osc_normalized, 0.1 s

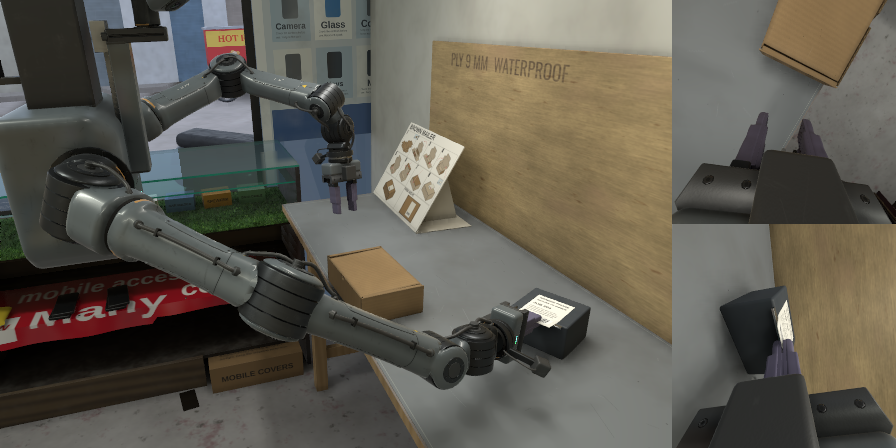R 796 -330 81, 88 44 -17, 15 8 99, 0. L 577 184 165, 1 -18 -98, -95 -30 4, 40. Base. Camera 211 -1048 637, 25 89 -37, 96 -28 -3

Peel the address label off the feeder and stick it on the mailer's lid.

[-0.034, -0.016, 0.028, 0.000, 0.000, 0.000, 0.99, 0.000, 0.000, 0.000, 0.000, 0.000, 0.000, 0.15, 0.000, 0.000, 0.000]
